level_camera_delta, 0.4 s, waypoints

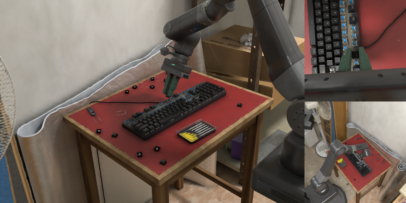R 30 651 1217, -37 87 -32, -67 -1 74, 16. Base. Camera 710, -2 49 87, 100 5 0

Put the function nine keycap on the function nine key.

R499503499500501500497 B500500500
